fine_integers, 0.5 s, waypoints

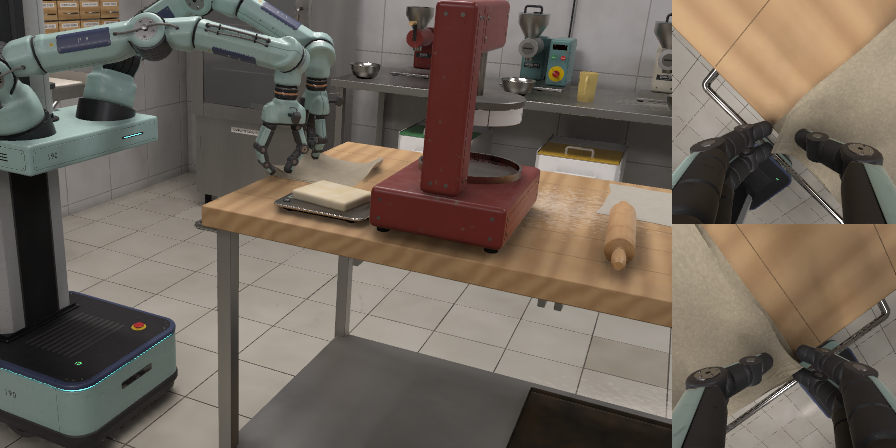R 721 71 906, -5 -5 -100, -65 -75 7, 27, tips 0 -26 176, 15 25 178, -15 22 178. L 710 281 906, -6 5 -100, 77 -64 -8, 27, tips 0 25 176, 15 -24 178, -15 -25 178. Camera 1608 -1516 1384, -39 86 -33, 90 43 5
72141,7072,90572,28788,-10743,-421,2662,0,-2555,17622,1517,2484,17817,-1517,2230,17796,70985,28074,90640,-27797,-13030,523,2749,0,2548,17586,1517,-2418,17793,-1517,-2484,17773

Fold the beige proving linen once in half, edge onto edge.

72623,7502,91057,28908,-10795,-377,1065,0,-1760,17633,1517,1501,17831,-1517,1365,17797,71529,27655,91029,-27772,-12981,550,1267,0,1912,17629,1517,-1492,17793,-1517,-1712,17766
